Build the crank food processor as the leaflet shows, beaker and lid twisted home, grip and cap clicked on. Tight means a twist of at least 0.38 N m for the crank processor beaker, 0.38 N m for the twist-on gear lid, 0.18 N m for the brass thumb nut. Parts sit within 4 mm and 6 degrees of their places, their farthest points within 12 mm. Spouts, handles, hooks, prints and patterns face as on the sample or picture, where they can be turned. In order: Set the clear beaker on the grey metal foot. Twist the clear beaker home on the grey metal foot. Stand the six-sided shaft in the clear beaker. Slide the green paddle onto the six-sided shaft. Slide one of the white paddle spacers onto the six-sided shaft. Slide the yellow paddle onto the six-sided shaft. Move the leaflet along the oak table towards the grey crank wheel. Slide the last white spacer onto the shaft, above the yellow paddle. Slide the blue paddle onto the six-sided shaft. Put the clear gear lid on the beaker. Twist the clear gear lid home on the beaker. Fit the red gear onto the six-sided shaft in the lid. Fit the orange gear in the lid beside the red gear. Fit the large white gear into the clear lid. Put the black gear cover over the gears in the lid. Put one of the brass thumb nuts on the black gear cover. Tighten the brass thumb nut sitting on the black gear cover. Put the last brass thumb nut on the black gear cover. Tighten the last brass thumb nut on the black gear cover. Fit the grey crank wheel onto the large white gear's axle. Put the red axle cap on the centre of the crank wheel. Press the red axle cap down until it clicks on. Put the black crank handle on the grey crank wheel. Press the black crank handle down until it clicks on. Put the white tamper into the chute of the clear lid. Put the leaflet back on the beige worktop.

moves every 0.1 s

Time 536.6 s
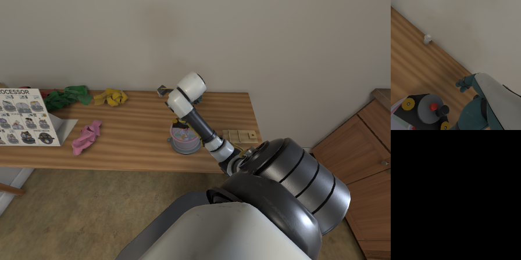C553 R493622371500600500498500600096t515489623i523605624m505601625r490540566l479539559e535625302 E457553

hold
hold
hold
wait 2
B502501500
B507504500
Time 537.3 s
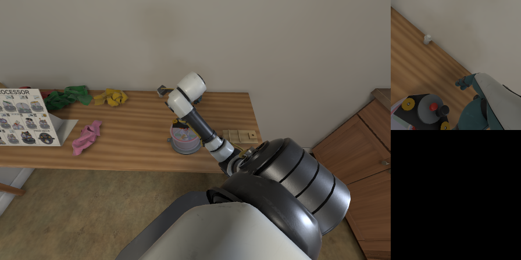C553 R493622371500600500498500600096t515488623i524606624m506606625r490540566l479539559e535625302 E457553

B513508500
B520512500
B527515501
B532519501
B537522501
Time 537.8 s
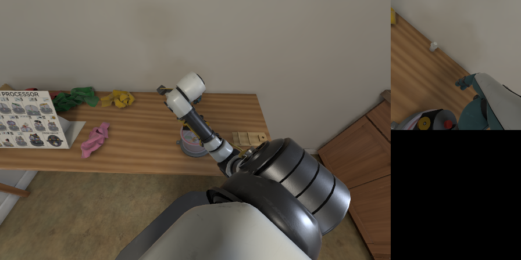C553 R492622371500600500498500600096t515488623i524606624m506606625r490540566l479539559e536625301 E457553

R499499500 B542524500
B545526501
B547527501
B549529501
B550529501
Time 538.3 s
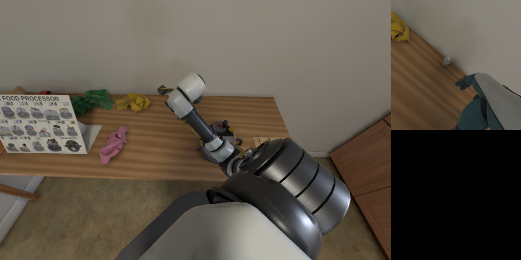C553 R493622371500600500498500600096t515488623i524606624m506606625r490540566l479539559e538625301 E457553

B549529501
B549528501
B546527501
B543525501
B539522500
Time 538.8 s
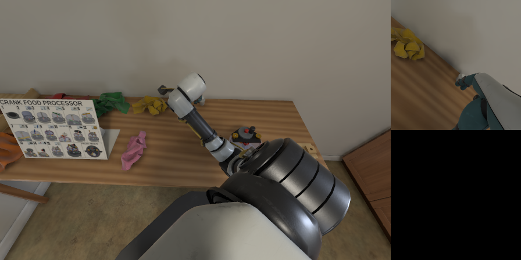C553 R493622371501600500498500600096t515488623i524606624m506606625r490540566l479539559e539625301 E457553

B535519500
B529517501
B523514501
B516510500
B510505500
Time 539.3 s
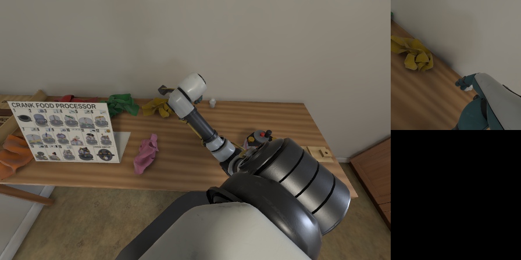C553 R494622371501600500498500600096t515488623i524606624m506606625r490540566l479539559e538625302 E457553

hold
hold
hold
hold
hold
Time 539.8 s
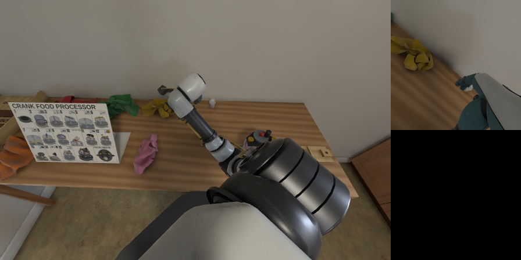C553 R493622371500600500498500600096t515488623i524606624m506606625r490540566l479539559e535625302 E457553

hold
hold
hold
hold
hold
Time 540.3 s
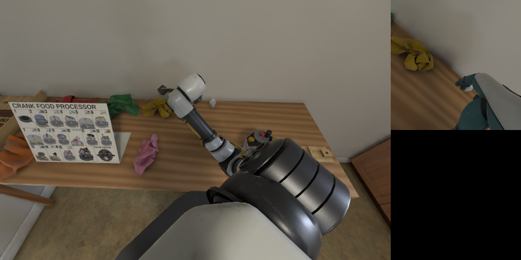C553 R493622371500600500498500600096t515488623i524606624m506606625r490540566l479539559e535625302 E457553

hold
hold
hold
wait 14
R506504511500502500500t500515502i500487501m500491500
R514511524500505500500t500518502i500485501m500488500
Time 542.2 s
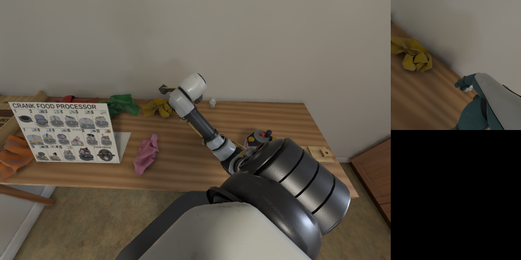C553 R495624375501600500500500600089t515496624i524597626m506601625r490540566l479539559e537624304 E457553

R521516535500508500500i500487500m500488500
R523518539500508500500t500511500i500489500m500488500
R524519541501508500500t500512500i500488500m500488500
R523519540501509500500t500513500i500488500m500488500
R523519541501509500500t500511500i500488500m500488500
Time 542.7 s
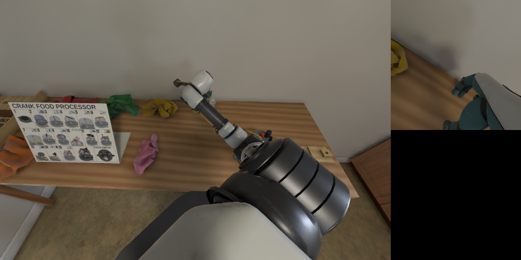C553 R506634395501600499515501599048t515516625i524578625m506582625r490540566l479539559e548617311 E457553

R523519541501509500500t500508500i500495500m500488500
R524519541501509500500t500502500i500495500m500495500
R524519541501509500500t500499500i500499500
R525519542501509500500t500504499i500496500m500498500r500500499
R524519540501509500500t500501500i500499500m500499500
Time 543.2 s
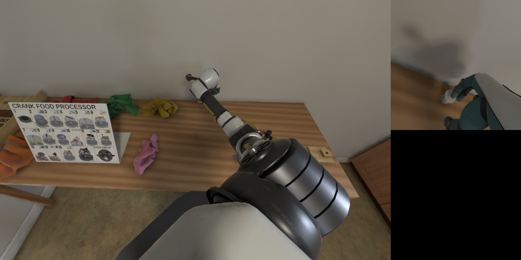C553 R520645417500600499531501595035t515522624i524571625m506573625r490540566l479539559e544611319 E457553

R520516534501507500500t500506499i500497499m500497499
R515512526501505500500t500499500i500501500m500499500
R507506514501503500500t500499500
Rr500500501
R499498499
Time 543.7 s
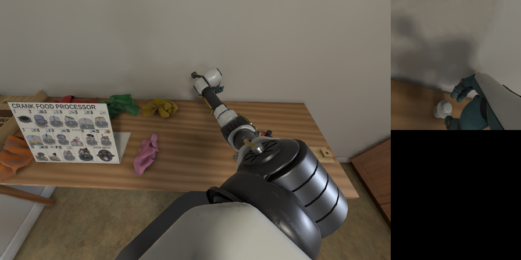C553 R525650426500600499537501593034t515522624i524571625m506572625r490540566l479539559e536606325 E457553

hold
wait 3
R500497498
hold
hold
hold
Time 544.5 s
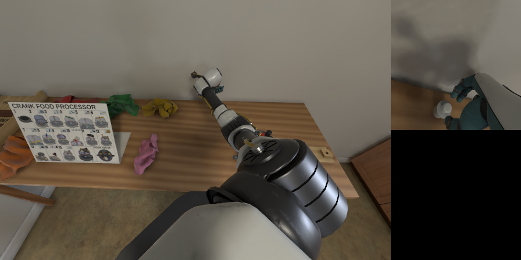C553 R525650427500600500537501593034t515522624i524571625m506572625r490540566l479539559e536607325 E457553

R503509502
R506519505501500499500
R504524504
R502521501
R500512498
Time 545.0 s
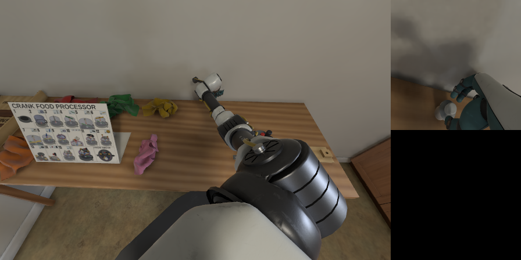C553 R527659429500600500537500593034t515522624i524571625m506572625r490540566l479539559e533606325 E457553

hold
hold
hold
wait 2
Rt500505500i500495500m500495500
hold
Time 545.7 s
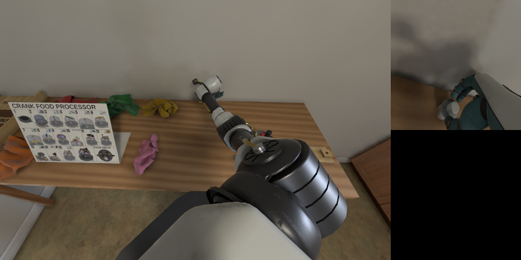C553 R527660428500600500537500593032t515523624i524571625m506571625r490540566l479539559e533607325 E457553

Rt500505500i500495500m500495500
Rt500504500i500495500m500495500
Rt500504500i500495500m500495500
Rt500504500i500495500m500495500
Rt500504500i500495500m500495500
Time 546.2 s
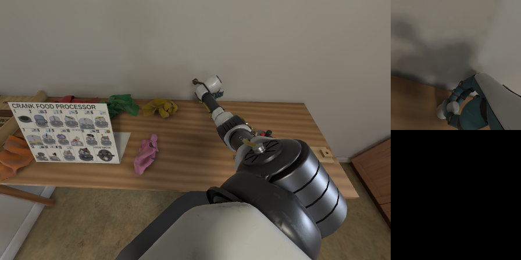C553 R527660428500600500537500593018t515530625i524563626m506563626r490540566l479539559e533607325 E457553

Rt500501500i500499500m500499500
Rt500505499i500498499m500498499r500500499
Rt501510497i499496498m500497498r500500497l500501498
Rl501500497
Rt501510497i499495499m500495498r500500497l501501497
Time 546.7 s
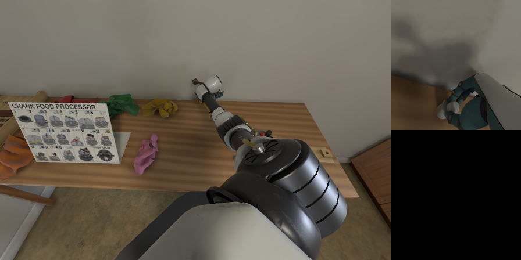C553 R527660428500600500537500593015t515531624i524562625m506562625r491540564l479539557e533607325 E457553

Rr500500497l501501498
Rt500508498i499494499l500500498
Rr500500497l500500498
hold
Rr499500497l500501498
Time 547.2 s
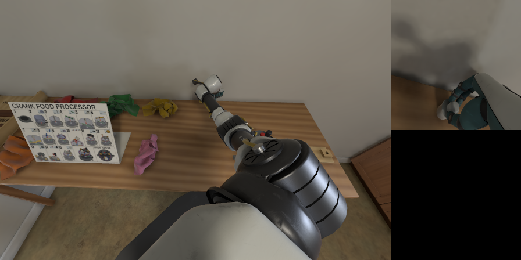C553 R527660428500600500537500593015t515531624i524561626m506561625r490540559l479540553e533607325 E457553

hold
hold
R501498498r500501498l500501498
hold
hold
Rt501509497r500502499
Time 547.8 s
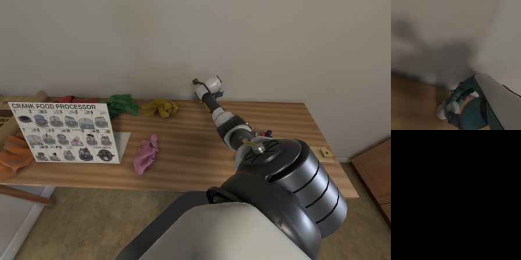C553 R527660428500600500537500593015t515531624i524561626m506561625r490541557l478541551e533607325 E457553

hold
R497491496
R493478493
R483471487500499500500
R471474478500498500500
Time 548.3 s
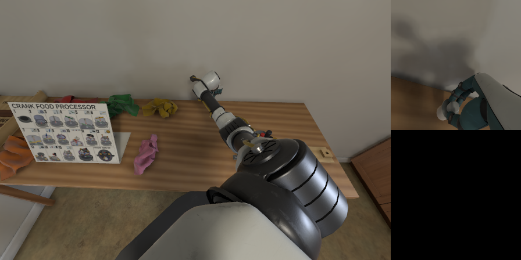C553 R522652425501600501536499593015t515531624i524561626m506561625r490542556l478541551e535608324 E457553

R461480471500497500500
R459483469500496500500
R459483469499496500500
R459483470499497500500
R462485472500497500500
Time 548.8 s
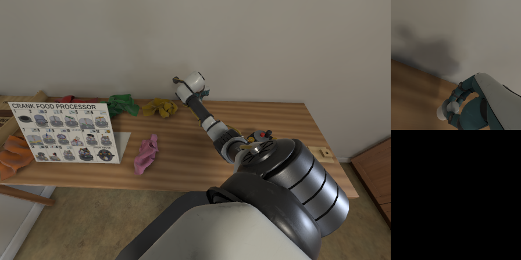C553 R502644410501600500531499595015t515531624i524561626m506561625r490542556l478541551e530615317 E457553

R468487476
R478490483499498500500
R490494492
Rt502509498i499495498
hold
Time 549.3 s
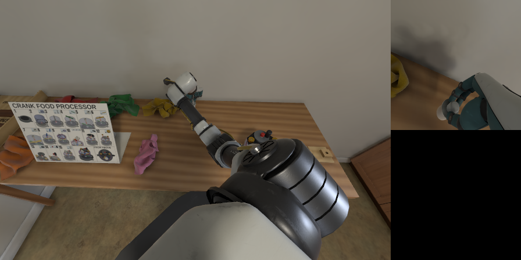C553 R494642405501600500529500596015t515531624i524561626m506561625r490542556l478541551e524618313 E457553

R500498499
hold
hold
R499498498
hold
hold
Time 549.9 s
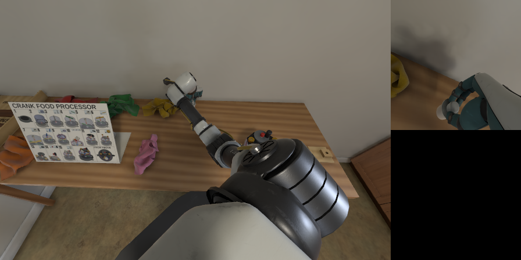C553 R494642405501600500529500596015t516531624i524561625m506561625r490542556l478541551e524618313 E457553

hold
B498499499
B493497497
B485495493
B477492489
R503497497501500501500 B469490485
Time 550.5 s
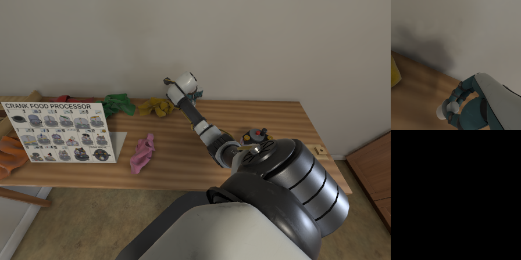C553 R495642404501600500529500596015t516531624i524561625m506561625r490542556l478541551e527618312 E457553

B462487483
B457485480
B452484478
R499498499 B449484476
B447483475
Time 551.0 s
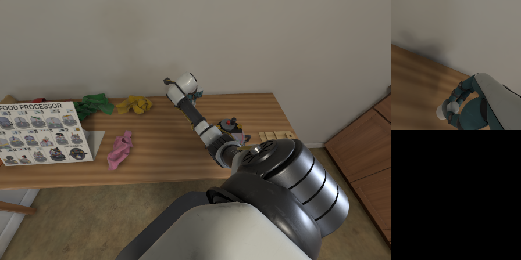C553 R494642404500600500529500596015t516531624i524561625m506561625r490542556l478541551e525618313 E457553

B447482475
B446482475
B447483475
B451484476
B455484479
